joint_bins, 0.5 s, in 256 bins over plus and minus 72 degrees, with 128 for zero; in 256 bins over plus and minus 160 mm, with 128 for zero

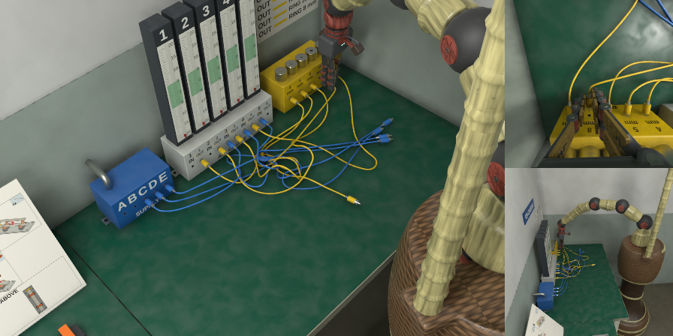R joints 4 62 20 49 2 45 -30, 818 -50 58, 6 2 -100, -40 92 0, 12. Torso joints 330. Base. Camera -396 584 1186, 64 -20 -74, -36 -93 -6

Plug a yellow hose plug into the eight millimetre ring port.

127 134 124 122 126 134 129 1 128 128 128 128
